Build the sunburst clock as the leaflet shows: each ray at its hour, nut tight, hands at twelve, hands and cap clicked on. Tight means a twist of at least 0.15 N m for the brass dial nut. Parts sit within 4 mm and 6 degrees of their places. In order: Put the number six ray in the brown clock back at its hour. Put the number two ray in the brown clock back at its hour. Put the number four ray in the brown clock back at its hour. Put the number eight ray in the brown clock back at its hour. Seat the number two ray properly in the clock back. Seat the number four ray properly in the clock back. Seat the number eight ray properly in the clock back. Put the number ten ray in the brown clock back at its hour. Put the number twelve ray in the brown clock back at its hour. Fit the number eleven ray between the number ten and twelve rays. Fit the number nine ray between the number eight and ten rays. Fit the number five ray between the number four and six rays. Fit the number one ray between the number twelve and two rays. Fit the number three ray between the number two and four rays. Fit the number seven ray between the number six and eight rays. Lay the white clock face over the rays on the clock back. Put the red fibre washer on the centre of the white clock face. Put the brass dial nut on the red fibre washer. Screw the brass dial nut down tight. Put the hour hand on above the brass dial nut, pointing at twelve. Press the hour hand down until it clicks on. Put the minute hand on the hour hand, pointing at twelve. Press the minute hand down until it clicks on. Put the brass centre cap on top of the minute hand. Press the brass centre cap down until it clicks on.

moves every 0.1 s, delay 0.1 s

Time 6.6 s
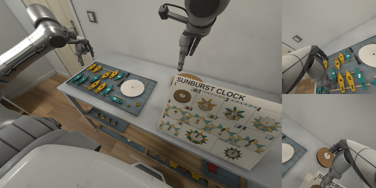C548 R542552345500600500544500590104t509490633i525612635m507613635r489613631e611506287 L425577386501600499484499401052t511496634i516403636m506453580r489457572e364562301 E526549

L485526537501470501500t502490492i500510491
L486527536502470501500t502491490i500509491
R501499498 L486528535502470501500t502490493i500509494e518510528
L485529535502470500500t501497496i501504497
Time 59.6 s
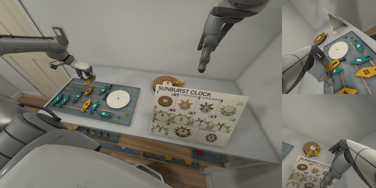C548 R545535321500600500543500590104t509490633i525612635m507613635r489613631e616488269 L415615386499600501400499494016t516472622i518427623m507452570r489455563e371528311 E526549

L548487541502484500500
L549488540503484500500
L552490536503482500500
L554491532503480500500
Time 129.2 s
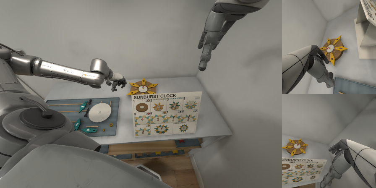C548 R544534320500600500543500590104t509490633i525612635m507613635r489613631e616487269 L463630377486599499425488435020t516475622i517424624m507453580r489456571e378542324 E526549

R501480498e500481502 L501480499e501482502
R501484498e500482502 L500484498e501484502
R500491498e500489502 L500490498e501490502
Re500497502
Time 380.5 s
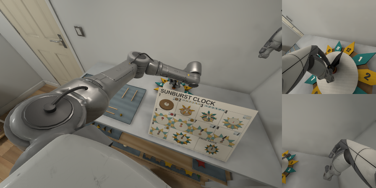C548 R629552357489599509565500576017t516528622i518574624m507547580r489544572e635513247 L566638398508600497567493426005t517464622i519434623m507452568r488453560e494566358 E535548

Li500499500
Lt500501500
Lt500501500i500499499
L499499499t500501500i500499500
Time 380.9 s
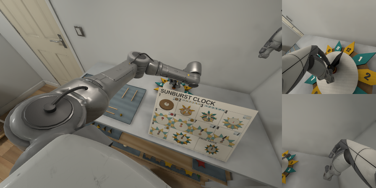C548 R629552357489599509565500576017t516528622i518574624m507547580r489544572e635513247 L566638398508600497567493426007t517465622i519432623m507452568r488453560e494566358 E535548

Lt500503500i500497500
hold
Lm500501503r500501503
Lt500502500i499500500m500501506r500501505
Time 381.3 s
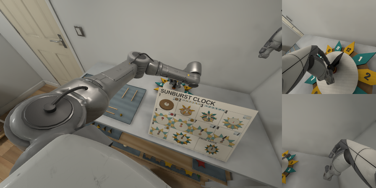C548 R629552357489599509565500576017t516528622i518574624m507547580r489544572e635513247 L566638398508600497567493426011t517468622i519429623m507452568r488453560e494566358 E535548

L499498499m500500506r500501506
L499496499m500500507r500501506
L499494499500500501500m500500506r501501505
L499493500501500504500m500500505r501502504
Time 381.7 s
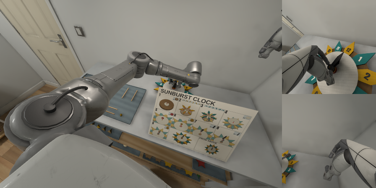C548 R629552357489599509565500576017t516528622i518574624m507547580r489544572e635513247 L566638398508600497567493426012t516469622i518430623m507453576r489455568e494566358 E535548

L499493500502500505500
L499495499502500505500
L499497499501500505500r500500501
hold
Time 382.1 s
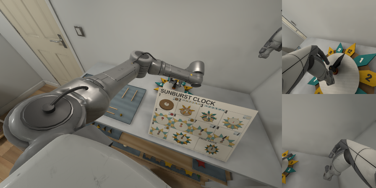C548 R629552357489599509565500576017t516528622i518574624m507547580r489544572e635513247 L566636399501600500567499426012t516469622i518430623m507453580r489457571e497564357 E535548

hold
hold
Lt500497500i500503500
Lt501496500i501504500
Li501504500
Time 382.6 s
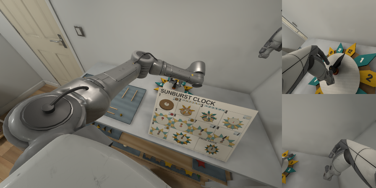C548 R629552357489599509565500576017t516528622i518574624m507547580r489544572e635513247 L566635399499600500567500426010t517468622i518431623m507453580r489456571e499564357 E535548

Lt501496500i501504500
Lt501496500i500504500
Lt501496500i500504500
Lt501496500i500504500
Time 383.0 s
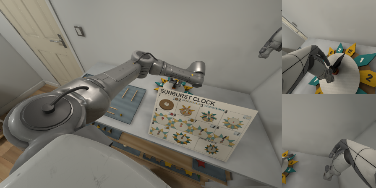C548 R629552357489599509565500576017t516528622i518574624m507547580r489544572e635513247 L566636399499600500567500426003t517463622i519436623m507453580r489456571e499564357 E535548

Lt500494498i501506497m500500499r500500499
Lt500500501i500501500m500500501r499500500
Lt500498500i500502500m499500500r499500500
L498500499501500499500t501490497i502509496m500500498r500500498
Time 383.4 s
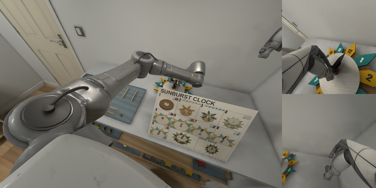C548 R629552357489599509565500576017t516528622i518574624m507547580r489544572e635513247 L566636399499600500567500426000t518459622i519440623m507453580r489456571e499564357 E535548

L498501499t500500501i500499501m500500501r501500500
L498503500t499503501m500500501
L499503500
L499504499t499504502
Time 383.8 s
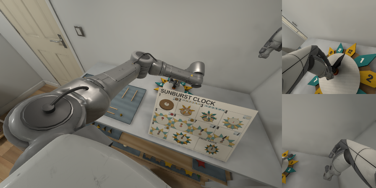C548 R629552357489599509565500576017t516528622i518574624m507547580r489544572e635513247 L566636399500600501567500426000t519457621i520440624m507453580r490456571e498565357 E535548

Lt499505502
Lt499505503
Lt499506503
Li499500500
L499504499t498507504
